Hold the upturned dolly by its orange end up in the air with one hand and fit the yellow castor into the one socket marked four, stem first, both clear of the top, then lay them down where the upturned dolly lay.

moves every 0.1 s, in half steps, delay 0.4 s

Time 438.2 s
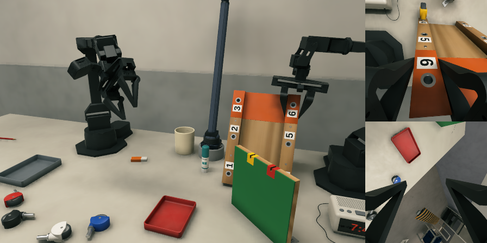C518 R463549410530578446561440448066 L582562445496600508409493540037

L527550568539502478500
L525558569540500483500
L524564571540502486500
L523572569540502488500
L520576566538502490500
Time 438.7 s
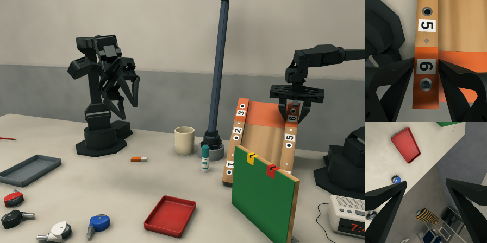C518 R463549410530578446561440448066 L588571458515594532409500542036

L519578562535502492500
L515580557531500493500
L513584551529500494500
L508586545527500496500
L505582537523500497500
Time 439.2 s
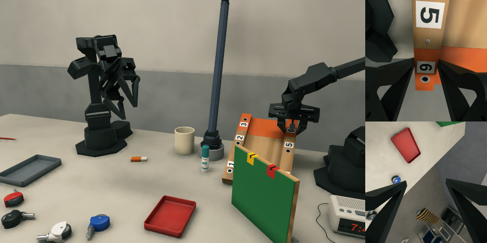C518 R463549410530578446561440448066 L593587470525581553409500543036

L501574530520500499500
L500560523516500500500
L498546517
L497528513508502504500
hold
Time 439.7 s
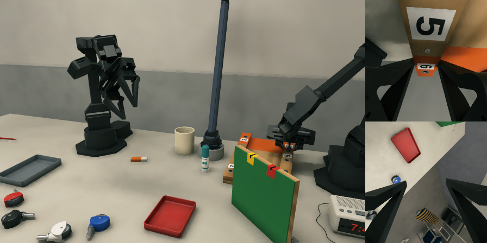C518 R463549410530578446561440448066 L596604477529571565409499542036

L500508503
hold
hold
L500502500
L500496500501506504516
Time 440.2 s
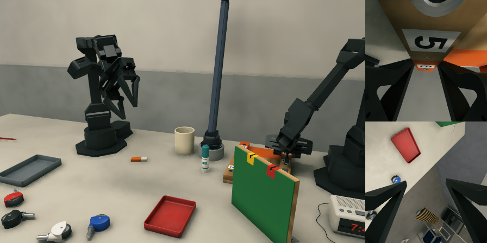C518 R463549410530578446561440448066 L595610479529567569408498540036

L500494500
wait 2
L496490501501500504514
L494476499
L493458495
L494436492
